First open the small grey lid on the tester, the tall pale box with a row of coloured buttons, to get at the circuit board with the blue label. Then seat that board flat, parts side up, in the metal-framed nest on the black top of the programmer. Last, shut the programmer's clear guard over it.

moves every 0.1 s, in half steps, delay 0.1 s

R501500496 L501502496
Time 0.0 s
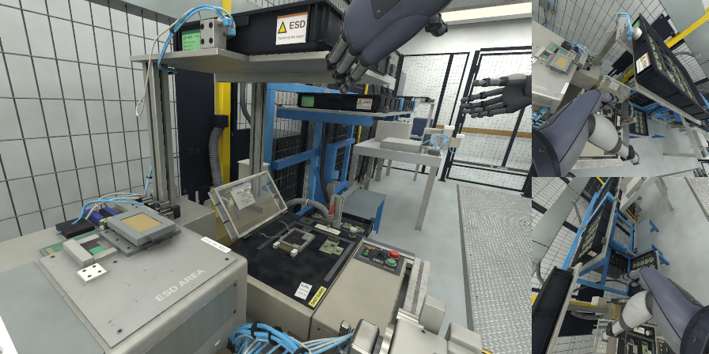C518 R634491423412516544547536581096t515488623i521606624m504606625r487607622l472604602e714537379 L538483341553529580583465457096t515512623i521394624m504394625r487393622l472396602e563532261

L499502496503500496500
L497504493506500489500
L495506493510500479500
L492510490514498470500
L492510490514498466500
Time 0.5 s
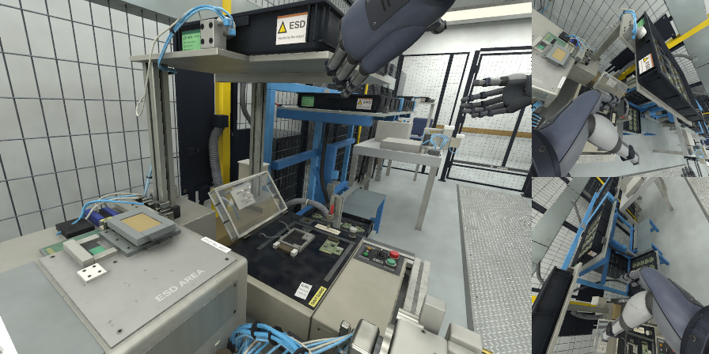C518 R634491423412517544547536581096t515488623i521606624m504606625r487607622l472604602e714537379 L537484341556515582578456455096t515512623i521394624m504394625r487393622l472396602e567535263

L492510490514498466500
L492510490514498466500
L492512490514500466500
L494512491516500466500
L494510491516498466500
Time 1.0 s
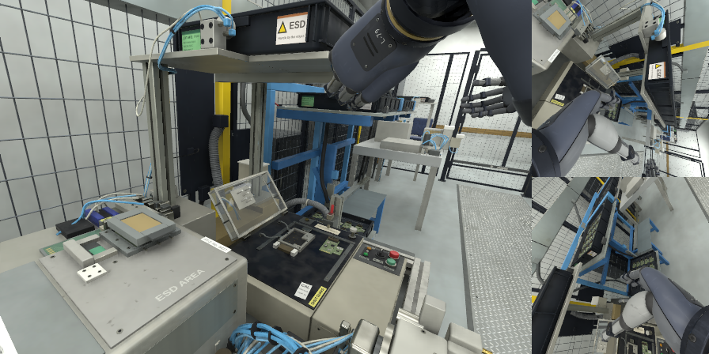C518 R634491423412517544547536581096t515488623i521606624m504606625r487607622l472604602e714537379 L535485339555484582561441448096t515512623i521394624m504394625r487393622l472396602e574540266

L494512491514498466500
L492514490514500468500
R501502496 L492516490516500468500
L489518492516500466500
L491520492516502466500
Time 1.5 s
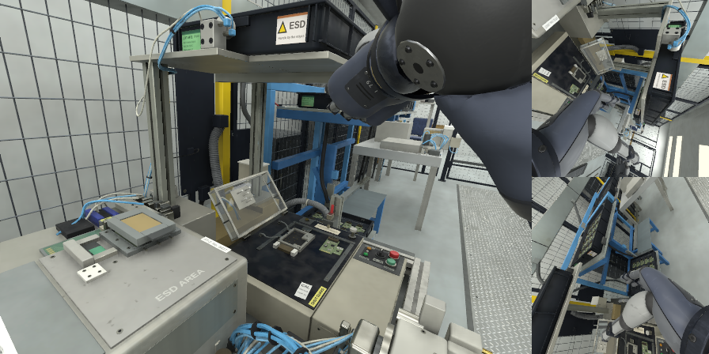C518 R634491423412517544547536580096t515488623i521606624m504606625r487607622l472604602e714537379 L532488337545456578541433438096t515512623i521394624m504394625r487393622l472396602e583545270

L491522492516502466500
L489522492516502466500
L490520490516502468500
L492520490514502468500
L491520492516502466500
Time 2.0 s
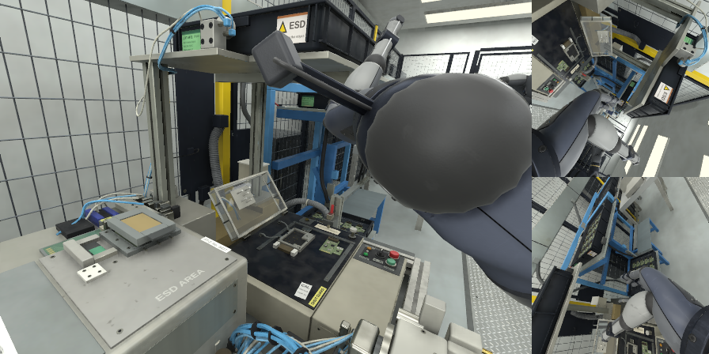C518 R634491423412517544547536580096t515488623i521606624m504606625r487607622l472604602e714537379 L529492335528432568518434427096t515512623i521394624m504394625r487393622l472396602e591548274

L491520492516502468500
L493518493513502472500
L495514495510502478500
L497510495507502485500
L499506496506500491500
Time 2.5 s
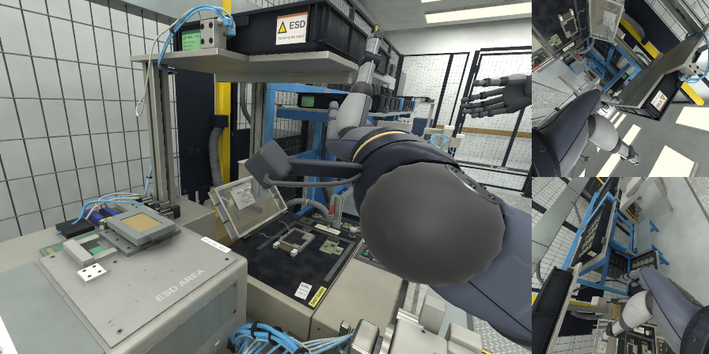C518 R634491423412517544547536580096t515488623i521606624m504606625r487607622l472604602e714537379 L526495334512420559502441419096t515512623i521394624m504394625r487393622l472396602e596550278

L499504496503500496500
hold
hold
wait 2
L501502496
L501504494
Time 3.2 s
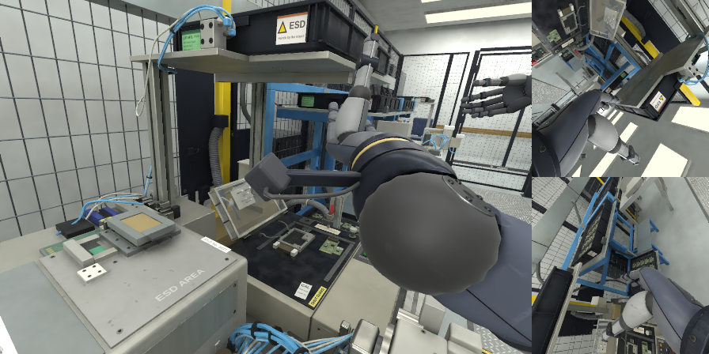C518 R634491423412517544547536581096t515488623i521606624m504606625r487607622l472604602e714537379 L526496334511419558501442419096t515512623i521394624m504394625r487393622l472396602e597550278

hold
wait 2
L500500498500500498500
L494498497501500494500
L486492497502498488500
L478486496506498481500e487498494
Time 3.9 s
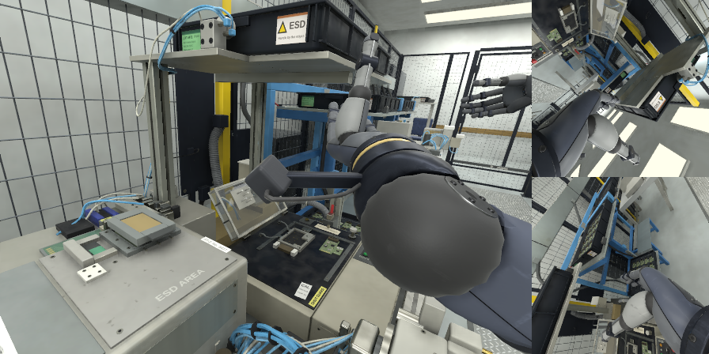C518 R634491423412517544547536581096t515488623i521606624m504606625r487607622l472604602e714537379 L525495333508419558499442418096t515512623i521394624m504394625r487393622l472396602e597550278

L468480496507498473500e482494487
L460474495511498463500e479492484
L452470493514498456500e477490481
L446470494516500448500e473488479
L440472493519502442500e470486476
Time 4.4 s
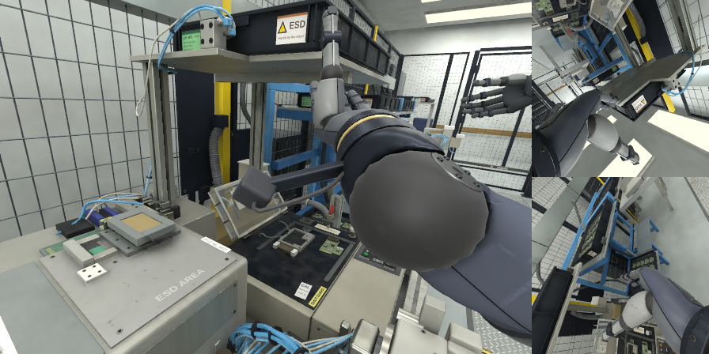C518 R634491423412517544547536581096t515488623i521606624m504606625r487607622l472604602e714537379 L513488332479416549483454413096t515512623i521394624m504394625r487393622l472396602e592547271

L436474492524502435500e468484474
L434478492527504430500e467480469
L432486491530506426500e465476469
L432494491533506423500
L434504494537506419500
